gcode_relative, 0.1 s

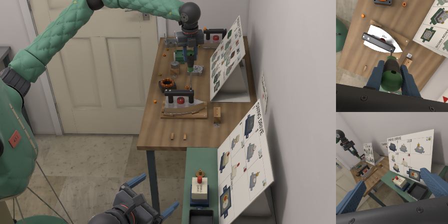R 709 -487 317, 61 76 -22, 71 -65 -27, 110. L 855 299 285, -1 5 -100, 99 12 0, 31. Base. Camera 757 -1247 1151, -1 80 -60, 100 -3 -5

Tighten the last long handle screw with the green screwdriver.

T2 G91 G1 X0.9 Y0.2 Z-2.3 A0.0 B0.0 C0.0 S21.8
